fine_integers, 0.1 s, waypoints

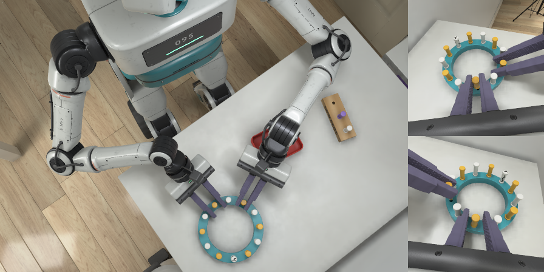R 514 -111 39, 70 20 -68, 27 -96 -1, 30. L 537 -40 69, 39 -59 -70, -83 -56 1, 14. Base. Camera 529 -146 1221, -18 9 -98, 48 88 -1
51375,-11087,3859,-27511,-3813,-12007,2994,53698,-3971,6898,22992,-12164,9512,1425,0,0,0

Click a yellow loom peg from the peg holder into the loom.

51028,-11240,2627,-27716,-4007,-11573,2983,53728,-3977,6303,22998,-12156,9493,43,-21,-12,1
